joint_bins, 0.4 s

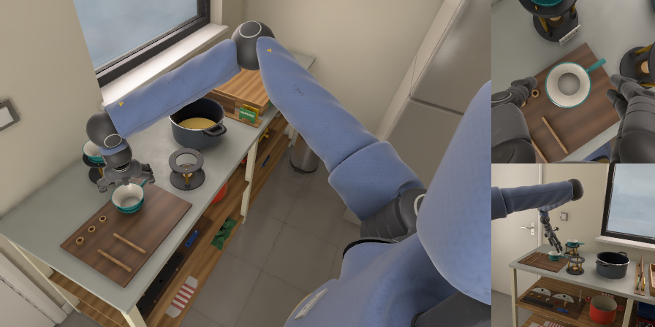R joints 103 26 -116 100 -72 -15 -78, 858 -154 995, 34 -18 -92, -47 -88 0, 132, tips 0 -78 177, 15 76 178, -15 76 178. Torso joints 785. Base. Camera 178 181 1825, 36 -59 -72, -80 -59 8

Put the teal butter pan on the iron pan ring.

127 124 128 126 126 126 135 221 128 128 128 128 128 128 128 128 128 128 128 128 128
